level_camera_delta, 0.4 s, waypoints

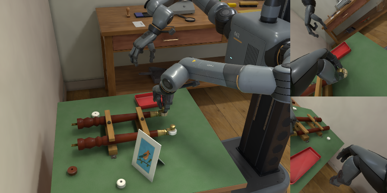R -7 571 1160, -1 100 0, -91 -1 -41, 61, tips 17 8 124, 27 86 125, 6 85 124, -13 41 66. L 79 652 910, 0 100 0, 33 0 -94, 11, tips 17 -32 123, 25 -60 124, 6 -59 124, -14 -42 56. Base. Camera 1422, 0 55 83, 100 0 0

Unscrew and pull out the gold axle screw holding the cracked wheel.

R500500501499501500501t500500500i500500500m500500500 L501500501500502500509t500506500i501494500m500494500r500500501 B500500500
